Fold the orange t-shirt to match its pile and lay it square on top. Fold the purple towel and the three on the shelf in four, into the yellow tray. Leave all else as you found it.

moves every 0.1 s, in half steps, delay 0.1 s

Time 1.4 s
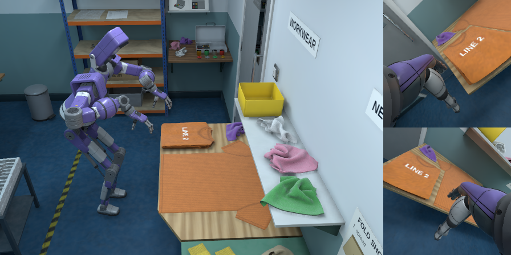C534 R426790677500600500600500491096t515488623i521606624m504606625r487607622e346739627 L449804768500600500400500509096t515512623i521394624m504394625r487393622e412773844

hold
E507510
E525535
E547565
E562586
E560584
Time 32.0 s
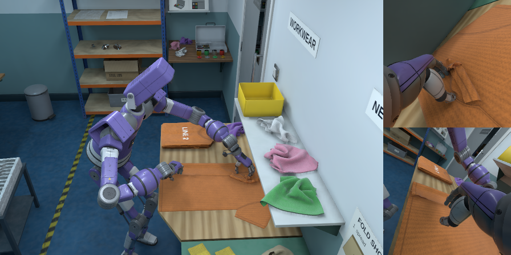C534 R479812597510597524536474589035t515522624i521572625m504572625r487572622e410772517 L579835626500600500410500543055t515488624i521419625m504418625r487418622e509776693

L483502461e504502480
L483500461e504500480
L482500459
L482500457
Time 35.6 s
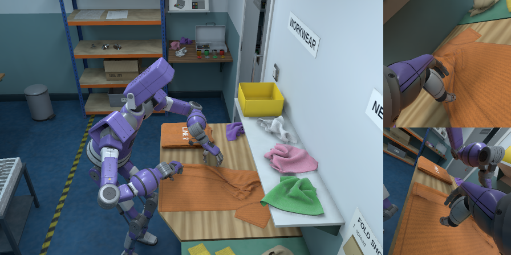C534 R479812597510596524536474589035t515522624i521572625m504572625r487572622e410772517 L531812623500600500407500538055t515488624i521419625m504418625r487418622e504775708

L505498578e469460579
L503498584
L506496592
L504498592
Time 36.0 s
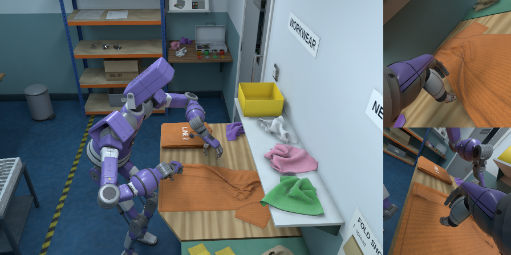C534 R479812597510596524536474589035t515522624i521572625m504572625r487572622e410772517 L532811641500600500407500538055t515488624i521419625m504418625r487418622e498767724

L504496592
L504496590
L504496588
L506498588
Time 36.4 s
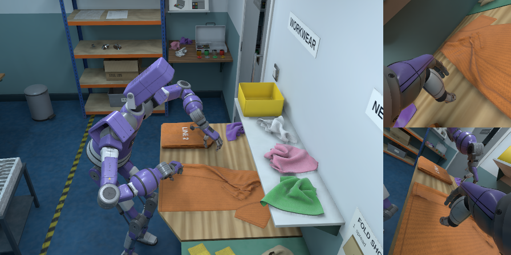C534 R479812597510596524536474589035t515522624i521572625m504572625r487572622e410772517 L533810660500600500407500538055t515488624i521419625m504418625r487418622e487754739

L505498582
L505498576
L504496568
L503498560
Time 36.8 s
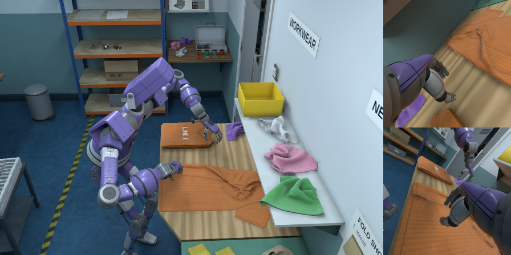C534 R479812597510596524536474589035t515522624i521572625m504572625r487572622e410772517 L534810675500600500408500538055t515488624i521419625m504418625r487418622e476739747

L502498550
L501500540
L502500524
L501500508
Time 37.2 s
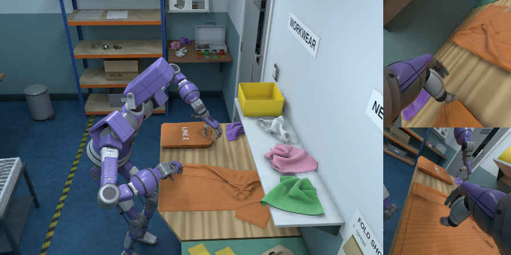C534 R479812597510597524536474589035t515522624i521572625m504572625r487572622e410772517 L534809687500600500407500538055t515488624i521419625m504418625r487418622e470730750

hold
hold
R499502506498498500500t500502500i500499500m500499500r500499500 L505500486t500495500i500505500m500505500r500505500
R499502512496496500500t500508498i500496499m500498499 L511502469500502500500
R499504516496496502500t500503500i500499500m500499500 L516504456500504500500t500495500i500505500m500505500r500505500
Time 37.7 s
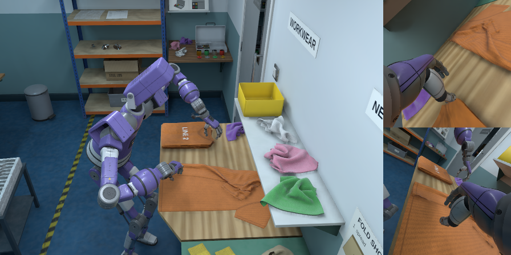C534 R479812597510597524536474590035t515522624i521572625m504572625r487572622e410772517 L535809686500600500407500538053t515487624i521420625m504419625r487419622e470730749

R500504518496496502500t500499500m500499500 L518504452500504500500t500496500i500502500m500501500
R500506522496494502500 L519504446500504500500t501486498i500507499m500503499
R498506524494492501500 L519506440500506500500t500499500i500501500m500501500
R498506526494492501500 L522506434500508500500
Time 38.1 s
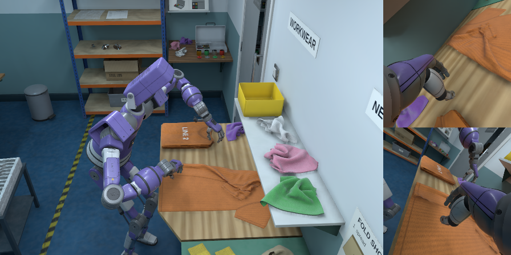C534 R478813601508597521533477592031t515524624i521571625m504570625r487571622e414775519 L538810677500600500408500540040t515479624i521426625m504424625r487424622e477740747

R498506526494492501500 L524508430500506500500
R498508528494492503500 L525508424500506498500e552562455
R496508528492490503500 L525510422500508498500
R497510532492490503500 L527508415500508500500
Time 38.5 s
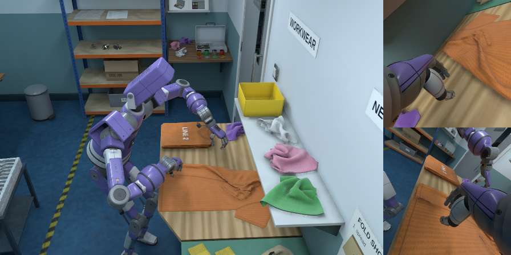C534 R478815606506598517528482594032t515524624i521571625m504570625r487571622e420778521 L543812662500600500410500545041t515481624i521425625m504424625r487424622e486754740

R497510532492490503500 L527512415500508500500
R497512532492490503500 L529512413500508500500
R495510533492488501500 L529512413500508498500
R495510533494488501500 L527512413500510498500
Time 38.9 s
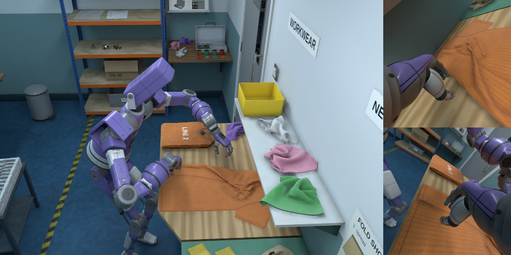C534 R477817613503599512521488597032t515524624i521571625m504570625r487571622e428781526 L549814644499600501413499550042t515481624i521425625m504424625r487424622e497765726

R493512533494490503500 L526514411500510498500
R493512531494490503500 L526514411498512500500
R491512531496490500500 L527516415498512500500
R488514529496490498500 L525516420500512498500e526510425
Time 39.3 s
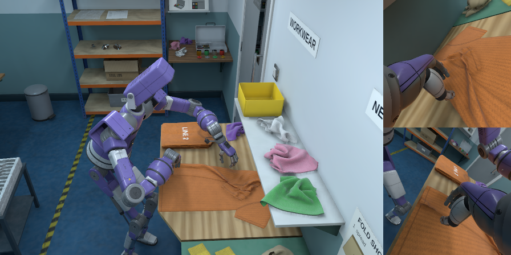C534 R476819619501600508514492599032t515524624i521571625m504570625r487571622e435784531 L554817628500600501417499555042t515481624i521425625m504424625r487424622e505772709

R484514529496490500500 L523518420500512498500
R482512528496490500500 L523516422500512498500
R482512526496490500500 L522518426500512500500
R482512524498492500500 L520516434498510500500
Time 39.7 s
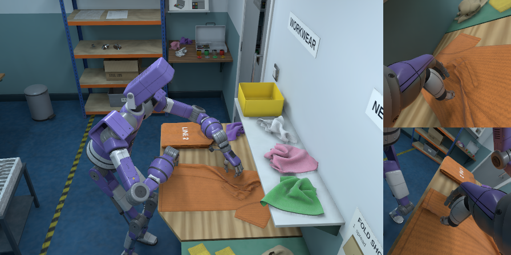C534 R473822625500600504506496600032t515524624i521571625m504570625r487571622e439787535 L559821609500600501423499563042t515481624i521425625m504424625r487424622e510775693

R482512522498492500500 L519516436498510498500
R482512520498492500500 L517516442500510498500
R483510517498494500500 L515514446500508498500
R485510515498494500500 L514512453500506498500
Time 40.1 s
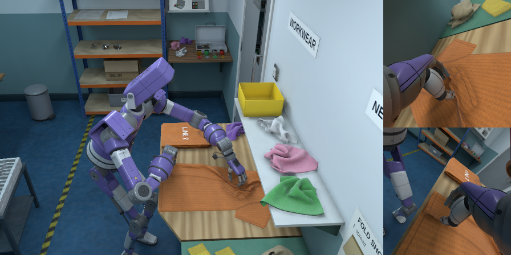C534 R469825630500600502500498600032t515524624i521571625m504570625r487571622e441789539 L563824596500600501428499569042t515481624i521425625m504424625r487424622e511775679

R487508515498494500500 L510512457500506500500
R489508513498496500500 L509508465498506500500
R491506511498496500500 L508508471498506498500
R495504506 L507506483
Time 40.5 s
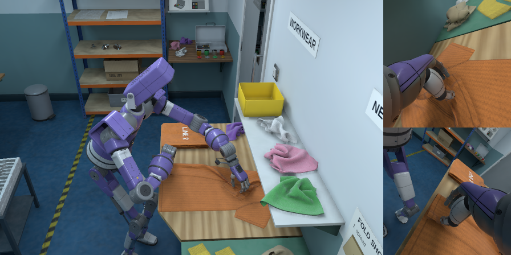C534 R466827633500600501496499600032t515524624i521571625m504570625r487571622e442790542 L566826587499600500431499572042t515481624i521425625m504424625r487424622e511774669

L501502492500500500500
hold
hold
R500508498e502498496 L500508500
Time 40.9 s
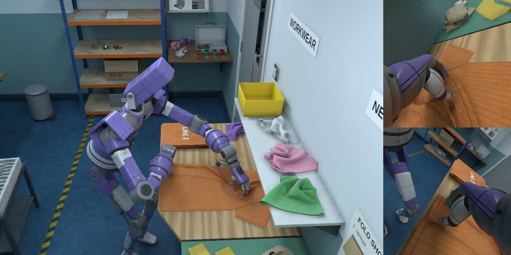C534 R466827634500600500495500600032t515524624i521571625m504570625r487571622e442791542 L566827584500600500432500573042t515481624i521425625m504424625r487424622e511774666

R500518498e498500496 L498518498
R500526498 L496528496
R500530500 L494530495
R500530500 L494532495
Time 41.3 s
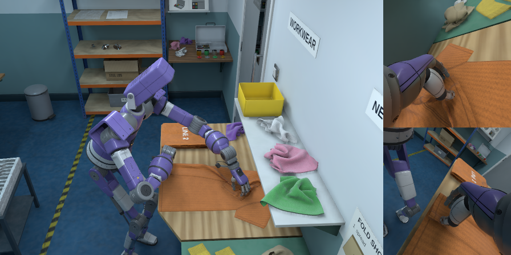C534 R466830633500600500495500600032t515524624i521571625m504570625r487571622e442791542 L566830584500600500432500573042t515481624i521425625m504424625r487424622e510775665

R500522500 L496524496
R500514498
hold
R500500500
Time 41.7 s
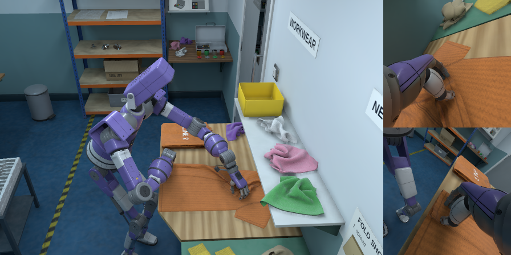C534 R466835633500600500495500600032t515524624i521571625m504570625r487571622e440793542 L565835583500600500432500573042t515481624i521425625m504424625r487424622e509777664

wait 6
Rt500504500i500495500m500495500r500494500 Lt500496500i500505500m500505500r500506500
hold
Ri500495500m500495500r500494500 Lt500496500i500505500m500505500r500506500
Rt500503500i500495500m500495500r500494500 Lt500497500i500505500m500505500r500506500
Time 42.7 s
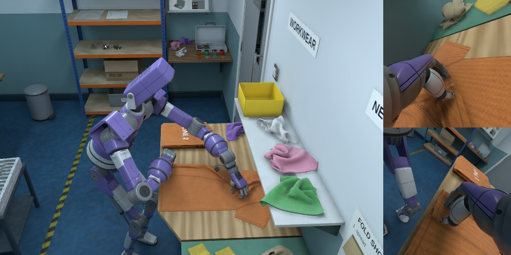C534 R466835633500600500495500600026t515526624i521567625m504567625r487567622e440793542 L565835583500600500432500573035t515479624i521429625m504428625r487428622e509777664

Rt500503500i500495500m500495500r500494500 Lt500497500i500505500m500505500r500506500
Rt500503500i500495500m500495500r500494500 Lt500496500i500505500m500505500r500506499
Rt500504500i500495500m500495500r500494500 Lt500496500i500505500m500505500r500506499
Ri500494500m500495500r500494500 Lt500496500i500505500m500505500r500506500
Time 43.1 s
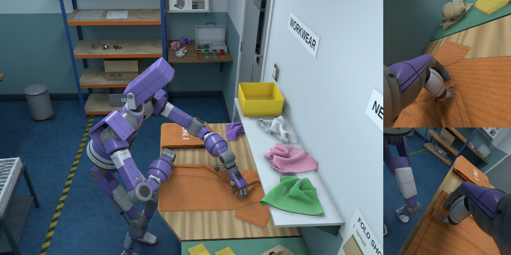C534 R466835633500600500495500600017t515529624i521562626m504561625r487560622e440793542 L565835583500600500432500573026t515475624i521435625m504434625r487435622e509777664

Rt500504500i500494500m500495500r500494500 Lt500496500i500505500m500505500
Rt500504500i500494500m500495500r500494499 Lt500496500i500505500m500505500r500505500
Rt500504500i500494500m500495500r500494499 Lt500495500i500505500m500505500r500505500
Rt500504500i500493499m500494500r500495500 Lt500495500i500505500m500505500r500505500
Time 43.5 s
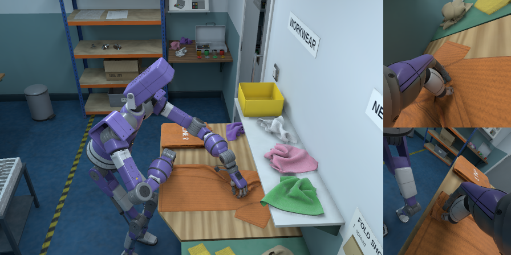C534 R466835633500600500495500600007t515533624i521555626m504555626r487552622e440793542 L565835583500600500432500573016t515471624i521441626m504440625r487442622e509777664

R502500500t500505500i500493498m500494500 Lt500495500i500506500m500505500r500505500
Rt500506500m500494499 Lt500495500i500506500m500505500r500506500
R500500500t500507500 L500502500t500495500i500506499m500505500r500506500
Rt501511497i499494498m501496498 Lt500494500i500507498m500506500r500505500
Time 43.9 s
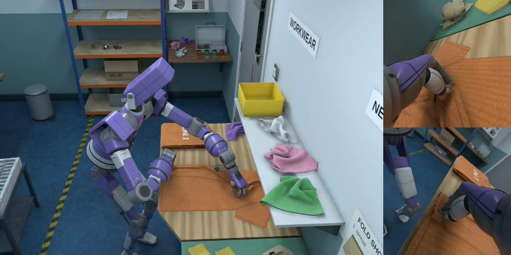C534 R466835633500600500495500600000t515535625i521550626m504550626r487548622e440792542 L565835583500600500432500573006t515467625i521446626m504445626r487447622e509777664

Rt503527489i498485494m501492496 Lt500493499m500506499
Rt505540478i496476488m502488493 Lt500495499i500502499m500501499
Rt506543475i498474486m502487492 Lt501479493i499511496m500506497
Lt504465484i498520491m501510494
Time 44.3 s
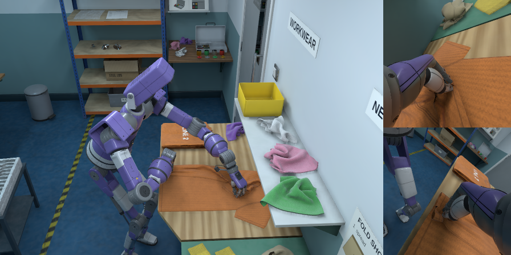C534 R466835633500600500495500600000t514537625i519549625m503547625r487547622e440792542 L565835583500600500432500573001t515465626i521449626m504450626r487453622e509777664

Lt506456475i496527486m501513492
Lm502513492
hold
hold
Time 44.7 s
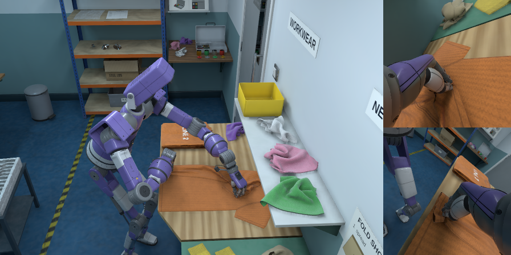C534 R466835633500600500495500600000t514540624i521548625m503547625r487547622e440792542 L565835583500600500432500573000t516463625i521449626m505451625r487453622e509777664

hold
Lt505456475i496527485m502513493
Lm502512494
hold
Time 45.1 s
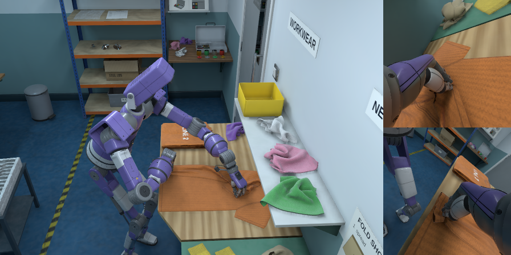C534 R466835633500600500495500600000t514540624i521548625m503547625r487547622e440792542 L565835583500600500432500573000t516463625i522449626m504452625r487453622e509777664

Lm501513493
hold
hold
hold
Li496528485
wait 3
R500500500 L500500500t505455475
R500496502 L502492504500498498500
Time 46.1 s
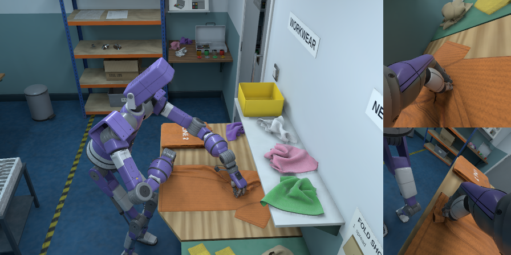C534 R466835633500600500495500600000t514540624i521548625m503547625r487547622e440792542 L565835583500600500432500573000t516463625i522449626m504453625r487453622e509777664

R501490506 L505482512498496496500e508492521
R501486510 L508470517496494496500
R499482512 L508464519494494497500
R499480510 L508462519494494495500
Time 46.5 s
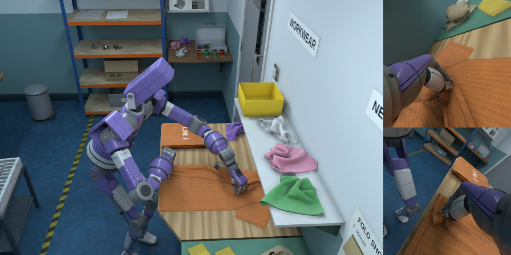C534 R466833635500600500495500600000t514540624i521548625m503547625r487547622e441792543 L566830586502600498430503571000t516462625i522448626m504455624r487453622e510776667

R499480510 L508462521495492494500
R499484510 L508466519496494496500
R499486508 L507474515498496496500
L503486508498498498500
